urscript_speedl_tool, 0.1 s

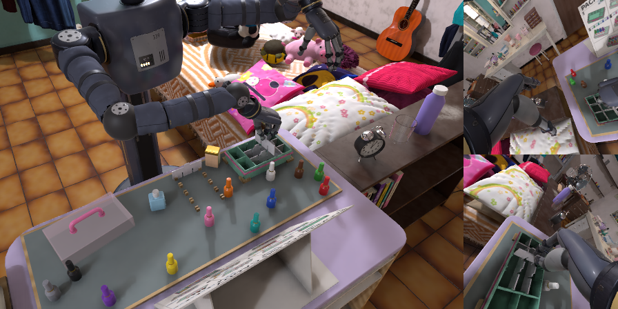R 127 725 868, 7 100 -2, 89 -5 46, 0, tips 15 40 125, 24 52 126, 6 55 125, -10 43 56, -22 42 51. L 263 492 948, 0 100 0, -67 0 74, 96, tips 15 12 123, 21 -106 124, 4 -106 125, -13 -107 122, -28 -104 102. Base. Camera 831, 2 68 73, 100 -3 0

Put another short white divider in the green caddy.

speedl(in_tool([-0.006, -0.003, 0.015, -0.01, -0.06, 0.01]), a=5) # right
rq_move(255) # right
set_thumb([0.000, 0.000, 0.000]) # right
set_index([0.000, 0.000, 0.000]) # right
set_middle([0.000, 0.000, 0.000]) # right
set_ring([0.000, 0.000, 0.000]) # right
set_little([0.000, 0.000, 0.000]) # right
speedl(in_tool([0.000, 0.000, 0.000, 0.00, 0.00, 0.00]), a=5) # left
rq_move(0) # left
set_thumb([0.000, 0.000, 0.000]) # left
set_index([0.000, 0.000, 0.000]) # left
set_middle([0.000, 0.000, 0.000]) # left
set_ring([0.000, 0.000, 0.000]) # left
set_little([0.000, 0.000, 0.000]) # left
set_base([0.000, 0.000, 0.00])
